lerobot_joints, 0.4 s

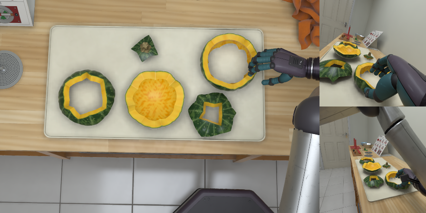R joints 8 77 -25 68 -93 -98 55, 574 0 81, -15 59 -79, 39 77 50, 42, tips 15 19 124, 21 75 125, 4 76 125, -12 76 122, -27 78 109. Torso joints 764. Base. Camera 246 274 1425, 17 1 -99, 3 -100 0
{"j1.pos": 8.4, "j2.pos": 76.8, "j3.pos": -24.9, "j4.pos": 67.5, "j5.pos": -92.6, "j6.pos": -97.9, "j7.pos": 55.5, "grip.pos": 43, "thumb_x.pos": 15.0, "thumb_y.pos": 18.5, "thumb_z.pos": 124.2, "index_x.pos": 21.0, "index_y.pos": 74.8, "index_z.pos": 125.5, "middle_x.pos": 4.1, "middle_y.pos": 75.6, "middle_z.pos": 125.2, "ring_x.pos": -12.4, "ring_y.pos": 76.2, "ring_z.pos": 121.8, "little_x.pos": -27.4, "little_y.pos": 78.2, "little_z.pos": 109.3, "t1.pos": 763.7, "forward.pos": 0.0, "left.pos": 0.0, "turn_left.pos": 0.0}

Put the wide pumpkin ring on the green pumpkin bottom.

{"j1.pos": 8.1, "j2.pos": 82.1, "j3.pos": -23.5, "j4.pos": 62.2, "j5.pos": -91.2, "j6.pos": -95.7, "j7.pos": 56.0, "grip.pos": 43, "thumb_x.pos": 15.0, "thumb_y.pos": 18.2, "thumb_z.pos": 124.2, "index_x.pos": 21.0, "index_y.pos": 75.0, "index_z.pos": 125.5, "middle_x.pos": 4.0, "middle_y.pos": 75.5, "middle_z.pos": 125.2, "ring_x.pos": -12.5, "ring_y.pos": 76.1, "ring_z.pos": 121.8, "little_x.pos": -27.4, "little_y.pos": 78.1, "little_z.pos": 109.3, "t1.pos": 763.7, "forward.pos": 0.0, "left.pos": 0.0, "turn_left.pos": 0.0}
